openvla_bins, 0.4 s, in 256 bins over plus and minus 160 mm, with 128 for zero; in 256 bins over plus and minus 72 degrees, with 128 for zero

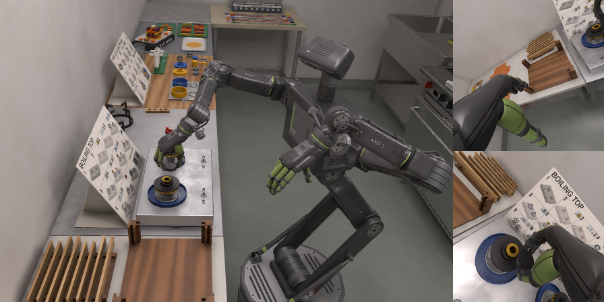R -203 51 1509, -6 83 56, -95 12 -28, 36, tips 15 18 124, 24 69 126, 7 70 125, -10 42 56, -22 41 51. L 176 87 1171, -5 83 55, 95 -13 29, 96, tips 15 12 123, 21 -106 124, 4 -106 125, -13 -107 122, -28 -104 102. Base. Camera 1060, 5 -83 -55

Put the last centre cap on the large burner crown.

118 149 116 128 126 127 57 128 127 128 128 128 128 128 128 128 128 129 127 128 128 128 128 128 128 128 128 128 255 128 128 128 128 128 128 128 128 128 128 128 128 128 128 128 128 128 128
